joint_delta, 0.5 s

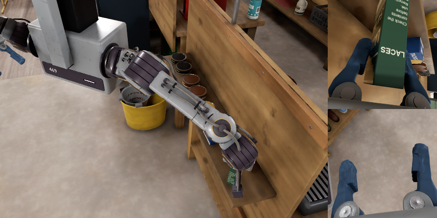R joints 145 58 87 134 41 -43 114, 244 -66 269, 7 69 -72, 99 1 11, 72. L joints 130 30 -68 74 -13 -71 120, 162 627 105, -55 2 -83, -3 -100 0, 27. Torso joints 674. Base. Camera 676 635 738, -66 -31 -68, -42 91 0

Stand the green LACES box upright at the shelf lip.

R500499500500500500500500 L524616577358608334638492
